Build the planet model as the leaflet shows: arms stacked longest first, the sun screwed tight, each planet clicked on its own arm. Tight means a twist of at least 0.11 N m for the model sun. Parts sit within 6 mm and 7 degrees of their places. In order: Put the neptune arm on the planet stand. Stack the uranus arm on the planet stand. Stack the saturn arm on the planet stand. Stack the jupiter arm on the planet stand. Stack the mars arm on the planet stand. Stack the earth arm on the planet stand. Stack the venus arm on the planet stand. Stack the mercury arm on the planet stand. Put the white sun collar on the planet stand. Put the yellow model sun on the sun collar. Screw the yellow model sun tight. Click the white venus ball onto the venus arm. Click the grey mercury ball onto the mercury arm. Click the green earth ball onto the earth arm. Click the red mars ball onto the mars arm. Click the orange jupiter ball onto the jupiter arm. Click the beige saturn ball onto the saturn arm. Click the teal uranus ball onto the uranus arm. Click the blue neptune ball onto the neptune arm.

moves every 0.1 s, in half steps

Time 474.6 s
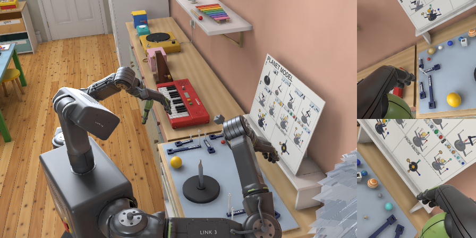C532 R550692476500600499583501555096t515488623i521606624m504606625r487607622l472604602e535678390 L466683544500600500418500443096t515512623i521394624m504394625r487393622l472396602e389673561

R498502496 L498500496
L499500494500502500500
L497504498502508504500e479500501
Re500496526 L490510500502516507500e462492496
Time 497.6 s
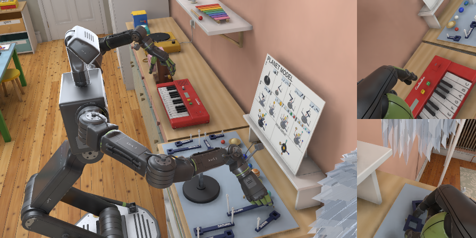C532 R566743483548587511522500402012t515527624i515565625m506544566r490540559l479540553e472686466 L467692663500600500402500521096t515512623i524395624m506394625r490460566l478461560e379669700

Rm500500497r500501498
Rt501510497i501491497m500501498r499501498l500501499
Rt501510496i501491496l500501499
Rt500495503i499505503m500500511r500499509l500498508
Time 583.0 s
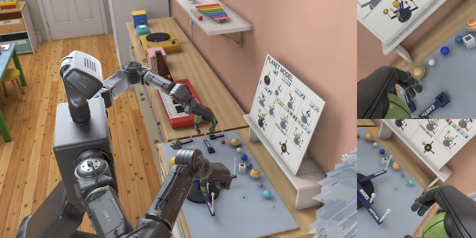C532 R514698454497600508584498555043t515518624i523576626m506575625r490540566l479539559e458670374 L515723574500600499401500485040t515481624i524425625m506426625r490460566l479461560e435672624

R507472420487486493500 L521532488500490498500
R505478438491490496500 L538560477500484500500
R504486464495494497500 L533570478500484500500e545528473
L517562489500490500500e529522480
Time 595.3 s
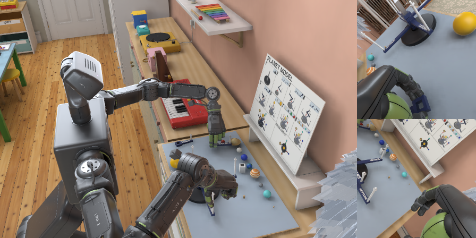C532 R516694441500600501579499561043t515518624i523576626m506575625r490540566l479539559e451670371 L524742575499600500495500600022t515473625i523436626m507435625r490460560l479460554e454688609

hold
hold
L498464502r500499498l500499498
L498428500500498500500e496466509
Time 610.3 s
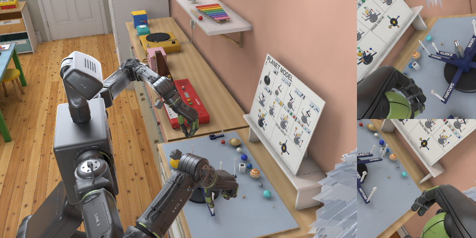C532 R516694441500600501579499561043t515518624i523576626m506575625r490540566l479539559e451670371 L496708548498600495405499530000t516457624i524447625m506448625r490460565l479460558e435668624

L487588552467484509500t499524500i501480500m500478500
L486596556465484509500t499519500i500484500
L487594552466484507500
L490582537472486504500
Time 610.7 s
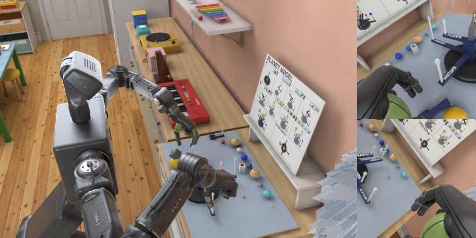C532 R516694441500600501579499561043t515518624i523576626m506575625r490540566l479539559e451670371 L493730559494595468402500518039t515480624i524426626m506426625r490460566l479461560e417679630

L493570521481490502500
L496548509
L499520504496498499500
hold
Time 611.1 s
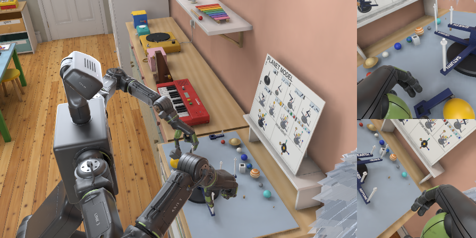C532 R516694441500600501579499561043t515518624i523576626m506575625r490540566l479539559e451670371 L492739561495592461401500514040t515481624i524425626m506426625r490460566l479461560e412682630

L500498500500500500500
hold
L498500500
L498506500
L500514500498500500500e504498499
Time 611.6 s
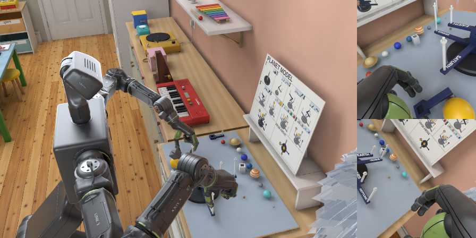C532 R516694441500600501579499561043t515518624i523576626m506575625r490540566l479539559e451670371 L492740561495592461401500515040t515481624i524425626m506426625r490460566l479461560e413682630

L500522500
L500524502498500500500
L498524500
L498516500
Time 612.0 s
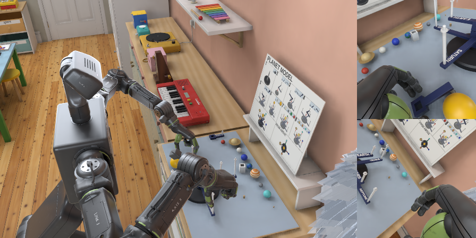C532 R516694441500600501579499561043t515518624i523576626m506575625r490540566l479539559e451670371 L492745561495592460401501515040t515481624i524425626m506426625r490460566l479461560e413683630

L500510500
hold
hold
L498498502
hold
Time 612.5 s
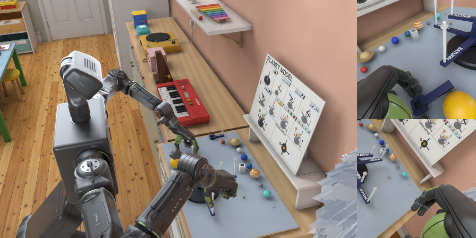C532 R516694441500600501579499561043t515518624i523576626m506575625r490540566l479539559e451670371 L493746561495592460401501515040t515481624i524425626m506426625r490460566l479461560e414684630

hold
Lt500494500i500506500m500505500
L500498500500498500500
Li500506500
Lt500496500i500506500m500505500
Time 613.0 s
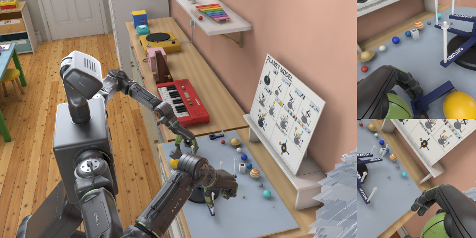C532 R516694441500600501579499561043t515518624i523576626m506575625r490540566l479539559e451670371 L493746561495592460401501514030t515476624i524431626m506430625r490460566l479461560e414684630

L498500500500502500500t500496500i500506500
Li500506500m500505500
Lt501500500i499502499m500501500
Lt501494499i499504499m500502499r500500499l500500499
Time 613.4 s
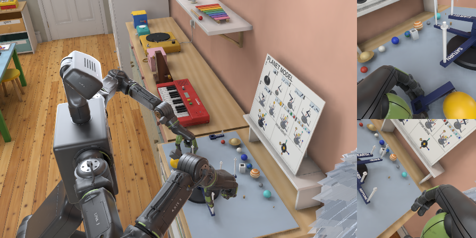C532 R516694441500600501579499561043t515518624i523576626m506575625r490540566l479539559e451670371 L493746561495592460401501515026t515475625i524435626m506434625r490460566l479461560e414684630

Lt501488497i499506498m500504498r500500497l500500497
L498498502t501485496i499508498m500506498l501500497
L500494502500494498500r500500497
L502492502502486498500i499509498m499507498r500500497l501499498
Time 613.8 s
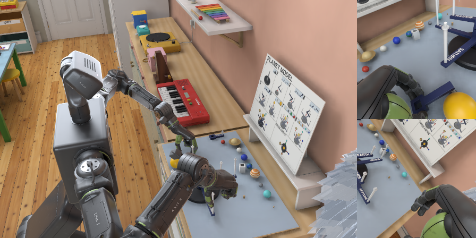C532 R516694441500600501579499561043t515518624i523576626m506575625r490540566l479539559e451670371 L493746561496592461401501511023t515473624i524435626m507434625r490460563l479461557e413684630

L503492505503478503500l500500498
L507494506503470507500t502486497r500500497l500500498
L510496508502464509500m500506498r500500497l500500498
L512496509500464510500
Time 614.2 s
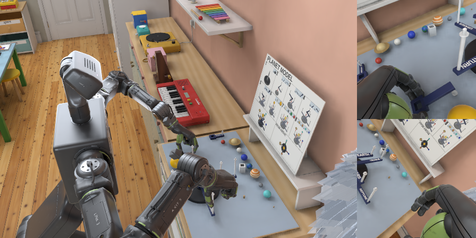C532 R516694441500600501579499561043t515518624i523576626m506575625r490540566l479539559e451670371 L495745563500592462401496488023t515473624i524435626m506435625r491460559l479460554e414685630

L512496509499466514500t502485496r499499497l500499498
L510498508498468518500
L512498509497470522500
L514498509497474526500r500499499l500499499
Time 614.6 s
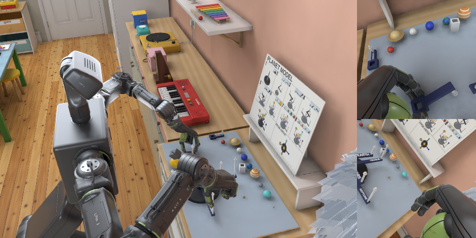C532 R516694441500600501579499561043t515518624i523576626m506575625r490540566l479539559e451670371 L497745564496591460408481466023t515473624i524435626m506435625r490459557l478459552e420687628

L512498509496478530500e539494490
L512498509494482529500e537492490
L511500506491488533500r500499499e537494488
L511500504491494535500e540492486
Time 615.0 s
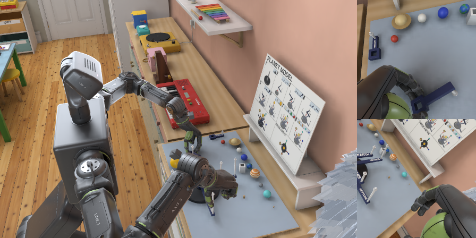C532 R516694441500600501579499561043t515518624i523576626m506575625r490540566l479539559e451670371 L499745566480586453420458458023t515473624i524435626m506435625r490458556l478458551e428685626

L511498504491498535500e540496484
L509496504491500535500
L505498503490500527500
L503498503494500519500
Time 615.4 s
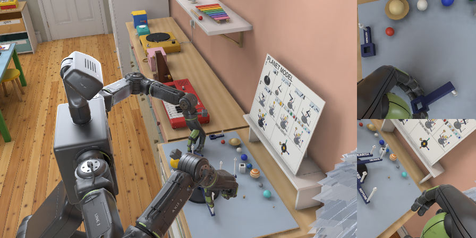C532 R516694441500600501579499561043t515518624i523576626m506575625r490540566l479539559e451670371 L501744566462576447431439461023t515473624i524435626m506435625r490458556l478458551e436685622

hold
L498500500499500504500
hold
hold
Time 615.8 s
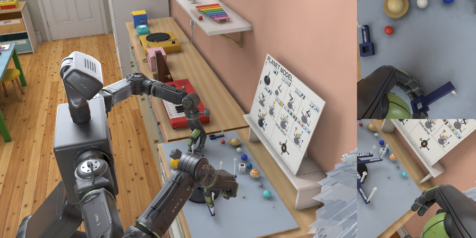C532 R516694441500600501579499561043t515518624i523576626m506575625r490540566l479539559e451670371 L501744566460574446433436462023t515473624i524435626m506435625r490458556l478458551e438685622

L496498499500500498500t501489497i499506498m500504498
L496496499501500496500t500496499i500502499m500501499
Lt500501500i500499500m500499500
L498496500498500498500t500503500i500497500m500497500
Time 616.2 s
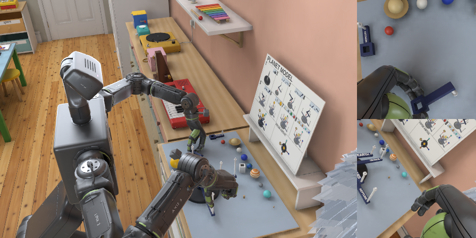C532 R516694441500600501579499561043t515518624i523576626m506575625r490540566l479539559e451670371 L501743566461575447432437461026t515475624i524434626m507433625r490458556l478458551e437685622

L500494500499500496500t500505500i500495500m500495500
L500494500502500492500t500510499i499488499m500490500r500500503l500501501
L500494502504500489500t500506500i499491500m500493501r500501504l501503503
L500494502505500487500i499495500m500496500r500502507l501502505
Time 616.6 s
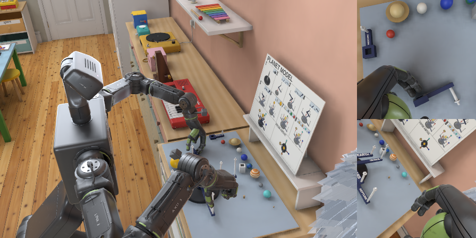C532 R516694441500600501579499561043t515518624i523576626m506575625r490540566l479539559e451670371 L501743566466578448428442460043t515483624i524424625m507425625r490458559l478460553e436685623

L502494500505500485500r500501504l500501503
L502496500506500483500i500501500r500500504l500500502
L502498500504500480500r500500502l500500502
L502498502507500479500r500500502
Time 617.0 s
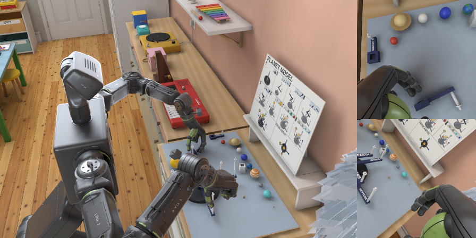C532 R516694441500600501579499561043t515518624i523576626m506575625r490540566l479539559e451670371 L503743566477584451422454458043t515482624i523424626m507425625r490459564l478461557e433685624

L502494502507500475500r500500502
L500490500508500473500l501500502
L496484499508500471500r500501501
L492478498508500473500r500501501
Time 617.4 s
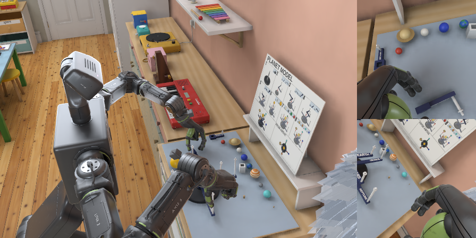C532 R516694441500600501579499561043t515518624i523576626m506575625r490540566l479539559e451670371 L503740566494590458414474456043t515482624i523424626m507425625r490460566l479461559e428685626

L492482498506500483500l500500501
hold
hold
hold
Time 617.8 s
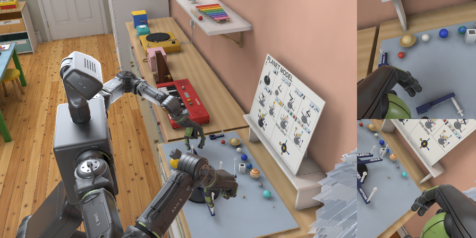C532 R516694441500600501579499561043t515518624i523576626m506575625r490540566l479539559e451670371 L503739566499591459413479455043t515482624i523424626m507425625r490460566l479461560e425685627

L498500498506500499500t500495500i500506500m500504500
L497500495515500499500e517494496
L495500493523502499500t500495500i500506500m500504500
L495502493529502498500t500496500i500504500m500504500
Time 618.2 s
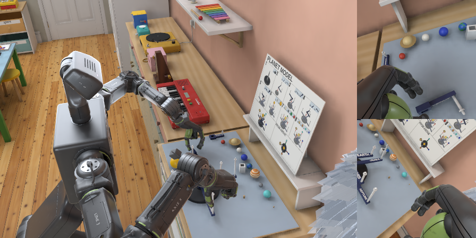C532 R516694441500600501579499561043t515518624i523576626m506575625r490540566l479539559e451670371 L503739566499596471413485454033t515478624i523430626m507429625r490460566l479461560e429684626

L496504491533502499500t500496500m500504500
L496502489535502499500t501496499i500503499m500502500
L496504489533502499500t500498500i500501500m500502500
L496508491529502498500t500496499i500503499r500500499l500500499
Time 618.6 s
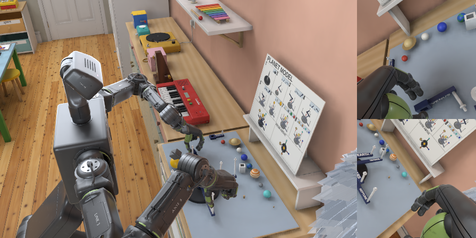C532 R516694441500600501579499561043t515518624i523576626m506575625r490540566l479539559e451670371 L502741564499600495412497453026t515474624i523433625m507432625r490460566l479461560e439685621

L497508495517500497500t500501500i500499500m500499500r500499500l501500500
L498506500t500501500m500500501r499500500l501500500
L498504502500500500500t500501501r500500501
Lm500501500
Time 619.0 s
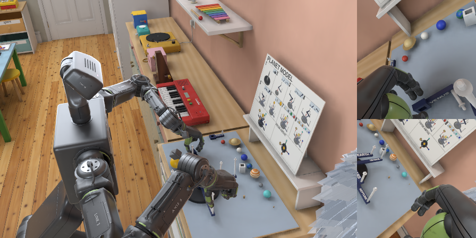C532 R516694441500600501579499561043t515518624i523576626m506575625r490540566l479539559e451670371 L502742564500600500412500452026t515474624i523433625m507432626r490460566l479461559e442687619

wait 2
Lt500494500i500504500m500505500
L498498502500498500500
Lt500494499m500505500
L498498502500502500500t500494500i500504500m500505500
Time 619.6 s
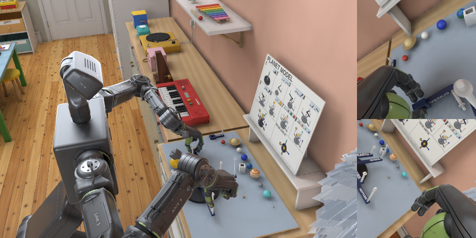C532 R516694441500600501579499561043t515518624i523576626m506575625r490540566l479539559e451670371 L502742564500600500412500452016t515468625i523436625m507437625r490460566l479461559e442687619

Li500504500m500505500
Lt500496500i500504500m500505500
Lt500495500i500504500m500505500
Lt500500499i500504500m500500499
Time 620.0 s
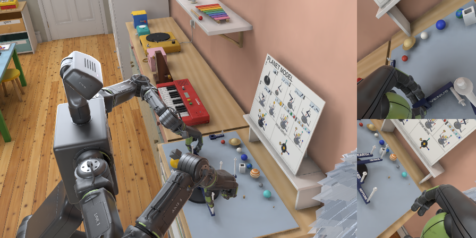C532 R516694441500600501579499561043t515518624i523576626m506575625r490540566l479539559e451670371 L502742564500600500412500453009t515465625i524440625m507442626r490460566l479461559e442686619

Lt500497499i500500499m500502499
L500500502500500502500t501491497i499502499m499504498r500500498l500500499
L503500503496500511500t501484495i499504498m499508497r500500497l500500497
L509498506489500522500t502481493i499507498m499509496
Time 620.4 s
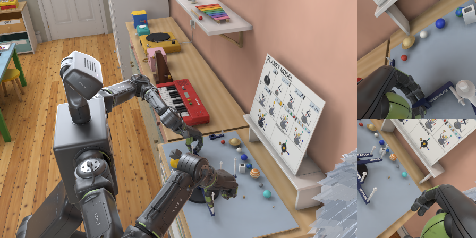C532 R516694441500600501579499561043t515518624i523576626m506575625r490540566l479539559e451670371 L502743564496600499412496453007t515464624i523441625m506442625r490460565l479461558e442686619

L511498506486500528500i499508498r500500497l501500497e509482498
L511498506484500529500t501483494r500500497l501500497
L510500508485500530500t501484494i499508497
L511500506485500530500r500500497l500500498
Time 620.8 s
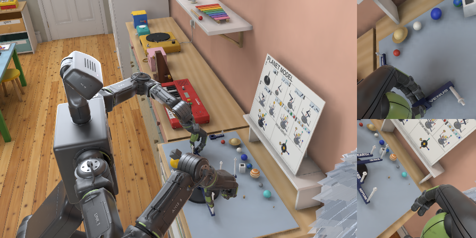C532 R516694441500600501579499561043t515518624i523576626m506575625r490540566l479539559e451670371 L504743565475596487415472455006t515463624i524441625m506442625r491460561l479461555e444683618

L511500506486500528500r500500497l500500498
L509502508486498528500
L509502506486498528500r500499498l500499498
L509504506485500530500
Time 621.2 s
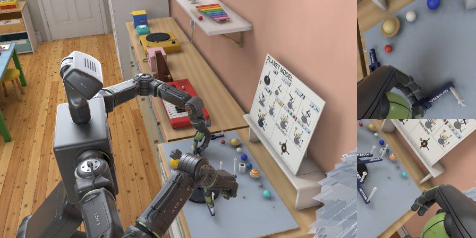C532 R516694441500600501579499561043t515518624i523576626m506575625r490540566l479539559e451670371 L505743566458588478423452458006t515463624i524441625m506442625r491460559l479461553e448684615

L509504506484500529500
L509504506484500527500r499499499l500499499
L507506508486500528500
L507506506486500528500
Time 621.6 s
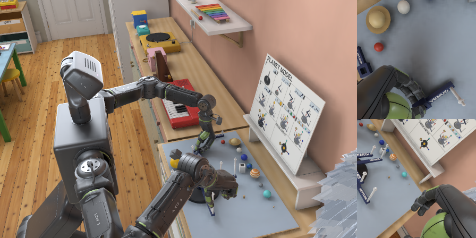C532 R516694441500600501579499561043t515518624i523576626m506575625r490540566l479539559e451670371 L507744567438571467437430466006t515463624i524441625m506442625r490459557l479459551e454686610

L507506506486500528500r500499499l500499499
L505506505488500526500
L502504502492500517500
hold
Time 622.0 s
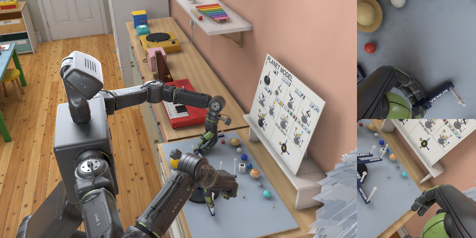C532 R516694441500600501579499561043t515518624i523576626m506575625r490540566l479539559e450670371 L508744567427556461451417473006t515463624i524442625m506443625r490458556l478458551e459688603

L496502501
hold
Lt501487496i499505499m500506498r500499500
L498502502503500495500t500496498i500502499m500502499
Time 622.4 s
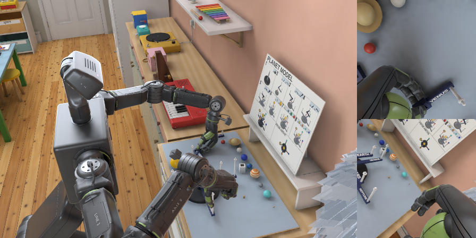C532 R516694441500600501579499561043t515518624i523576626m506575625r490540566l479539559e450670371 L508744567427556461451417473006t515464624i524442625m506444625r490458556l478458550e459688603

L498500502506500489500t500501500i500499500m500499500r500501500
L498500502508500481500t500503500i500496500m500496500r500501500
L500498502511500476500t500502500i500495500m500495500e480486526
L502496502514500474500i500498500
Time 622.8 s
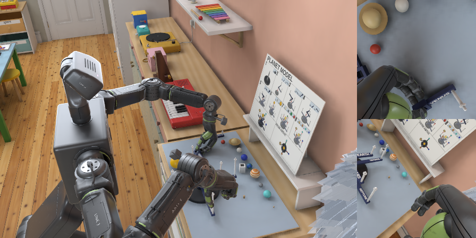C532 R516694441500600501579499561043t515518624i523576626m506575625r490540566l479539559e451670371 L509745568435569466440427467013t515468625i524438625m506442624r490458556l478458550e456686607

L502494502514500474500i500501500m500495501
L501496504512500474500
L501496504511500476500
L502496502511500478500t500501500i500499500m500499500r500500503l501502502
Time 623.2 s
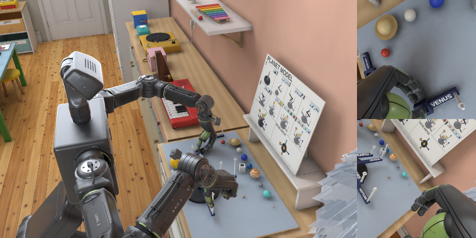C532 R516694441500600501579499561043t515518624i523576626m506575625r490540566l479539559e451670371 L510745568449582474428443461013t515468624i524439625m506438625r490458556l478458550e452685612

L503496503511500478500r500501504l500502505
L502498502510500480500r500501507l500501504
L502500502508500483500t500501500i500499501l499499504
L502500502507500485500r500500504l501501504
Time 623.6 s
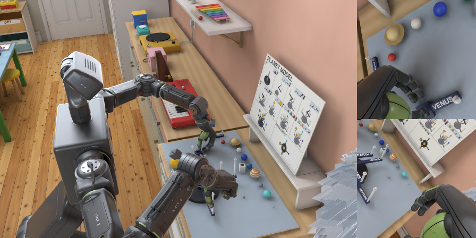C532 R516694441500600501579499561043t515518624i523576626m506575625r490540566l479539559e451670371 L512745569461590480421456457016t515469624i524438625m506438625r490460563l478460556e449684614

L500500502505500487500l501501504
L498498502r500500502
L498494502
L500486502l500500501
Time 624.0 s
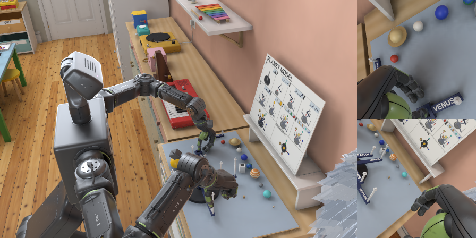C532 R516694441500600501579499561043t515518624i523576626m506575625r490540566l479539559e451670371 L512744569465592481419461456016t515469624i524438626m506438625r490460565l479461559e448684615

L500476500
L498466500502500500500
L498462500e502476502
L498474502
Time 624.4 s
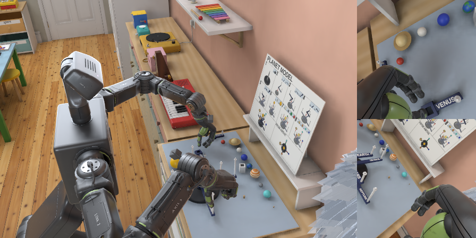C532 R516694441500600501579499561043t515518624i523576626m506575625r490540566l479539559e451670371 L512738569465592482419461456016t515469624i524438626m506438625r490460566l479461560e448681615

hold
hold
hold
L498496498501528496500t500511500i500489500m500488500
L497494495502558492500t500512500i500488500
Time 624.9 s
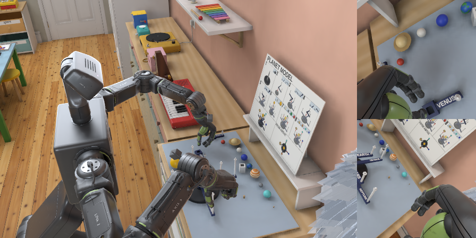C532 R516694441500600501579499561043t515518624i523576626m506575625r490540566l479539559e451670371 L512737569465592485416462463020t515471625i524436626m506436625r490460566l479461560e448680616

L495494497502568492500
L495494497500570492500
L495496497498570491500
L493496496498570491500
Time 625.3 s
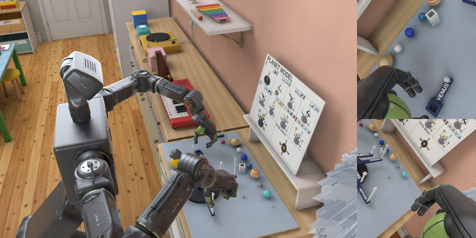C532 R516694441500600501579499561043t515518624i523576626m506575625r490540566l479539559e451670371 L512737569468595504406467510040t515481624i524426626m506426625r490460566l479461560e445681618

L492496498498568491500e486500509
L492496498495568493500e488498508
L492498498495568493500e491502506
L490498498495570493500e493504505
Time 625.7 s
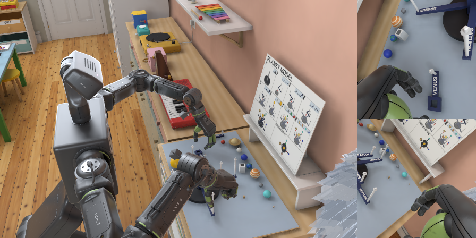C532 R516694441500600501579499561043t515518624i523576626m506575625r490540566l479539559e451670371 L511736569478596515421473556040t515481624i524426626m506426625r490460566l479461560e442681620

L490498498493570494500
L492496498493568494500
L492498500493568496500
L492498500493570496500
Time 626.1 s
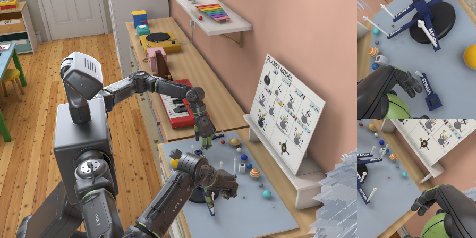C532 R516694441500600501579499561043t515518624i523576626m506575625r490540566l479539559e451670371 L510736568491598518458479588040t515481624i524426626m506426625r490460566l479461560e442683619

L492498500490570498500
L494498501492570500500
L494498501492570500500
L494498501492570500500e532502474
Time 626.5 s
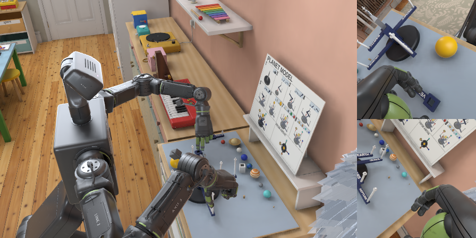C532 R516694441500600501579499561043t515518624i523576626m506575625r490540566l479539559e451670371 L509736568499599515502485599040t515481624i524426626m506426625r490460566l479461560e447685615

L494498501491568502500
L494498501491568502500
L494500501493568505500
L496498501495568505500
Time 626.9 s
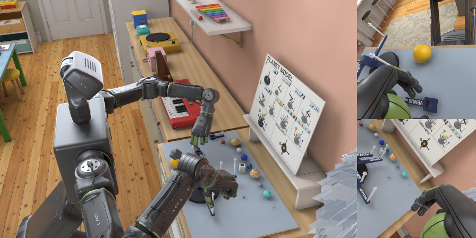C532 R516694441500600501579499561043t515518624i523576626m506575625r490540566l479539559e451670371 L508736568504600507550492586040t515481624i524426626m506426625r490460566l479461560e455686609

L496498501494570507500e540492457
L494500501494568507500e539482459
L496510499497556505500e530478465
L498518500497542503500e527476471
